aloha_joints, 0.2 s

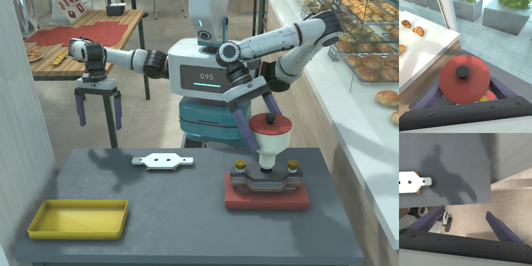R joints 146 80 -121 127 -73 98 -138, 343 -340 94, 14 1 -99, 8 -100 0, 128. L joints 148 30 -124 108 -79 99 -62, 460 276 209, 33 55 -77, 86 -51 0, 111. Torso joints 193. Base. Camera 1384 386 788, -81 -27 -52, -31 95 -3
[2.576, 0.515, -2.160, 1.879, -1.371, 1.733, -1.076, 0.87, 2.545, 1.395, -2.107, 2.219, -1.282, 1.713, -2.410, 1.00, 0.193, 0.000, 0.000, 0.000]

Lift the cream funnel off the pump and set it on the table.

[2.553, 0.517, -2.203, 1.794, -1.414, 1.700, -1.158, 0.82, 2.545, 1.396, -2.107, 2.219, -1.281, 1.714, -2.410, 1.00, 0.193, 0.000, 0.000, 0.000]
